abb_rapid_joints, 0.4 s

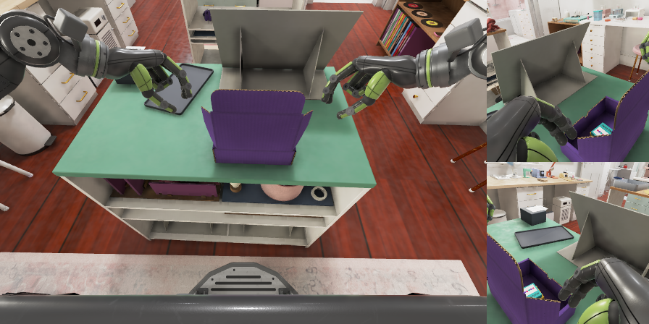R joints 98 75 -89 115 112 -47 20, 440 -192 938, -12 52 -85, 91 40 12, 31, tips 15 24 124, 24 70 125, 6 70 125, -10 40 66, -21 39 60. L joints 77 62 -63 111 104 -55 24, 455 137 939, -17 -50 -85, -86 50 -12, 32, tips 15 -24 124, 23 -70 125, 6 -70 125, -10 -40 66, -21 -39 59. Torso joints 264. Base. Head 0 55. Camera 93 -1 1227, 57 0 -82, 0 -100 0
T_ROB_R: MoveAbsJ [98.5,75.1,-88.6,115.4,112.1,-46.9,20.2], vmax, fine, tool0;
T_ROB_R: g_MoveTo 31.4;
T_ROB_R: Set_thumb [14.7,23.7,124.3];
T_ROB_R: Set_index [24.2,70.3,125.0];
T_ROB_R: Set_middle [6.0,69.9,125.4];
T_ROB_R: Set_ring [-9.8,40.5,65.6];
T_ROB_R: Set_little [-21.0,38.7,59.8];
T_ROB_L: MoveAbsJ [77.4,62.4,-63.0,111.4,103.6,-55.4,24.4], vmax, fine, tool0;
T_ROB_L: g_MoveTo 31.5;
T_ROB_L: Set_thumb [14.8,-23.6,124.2];
T_ROB_L: Set_index [23.3,-70.2,125.0];
T_ROB_L: Set_middle [6.1,-70.1,125.0];
T_ROB_L: Set_ring [-10.0,-39.9,65.7];
T_ROB_L: Set_little [-21.5,-38.9,59.4];
Set_torso [263.7];
Set_base [0.0,0.0,0.0];
Set_head [0.0,55.0];

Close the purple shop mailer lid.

T_ROB_R: MoveAbsJ [100.9,80.1,-91.5,123.4,97.7,-43.3,46.6], vmax, fine, tool0;
T_ROB_R: Set_thumb [14.8,23.3,124.3];
T_ROB_R: Set_index [24.2,70.4,125.0];
T_ROB_R: Set_middle [6.0,70.0,125.4];
T_ROB_R: Set_ring [-9.9,40.6,65.4];
T_ROB_R: Set_little [-20.7,38.7,59.9];
T_ROB_L: MoveAbsJ [77.5,68.0,-64.7,120.1,91.3,-50.8,49.7], vmax, fine, tool0;
T_ROB_L: g_MoveTo 31.1;
T_ROB_L: Set_thumb [14.9,-23.6,124.2];
T_ROB_L: Set_middle [6.1,-70.1,124.9];
T_ROB_L: Set_ring [-10.1,-40.1,65.0];
T_ROB_L: Set_little [-21.3,-38.9,59.5];
Set_base [0.0,-0.1,0.0];
Set_head [0.2,55.0];
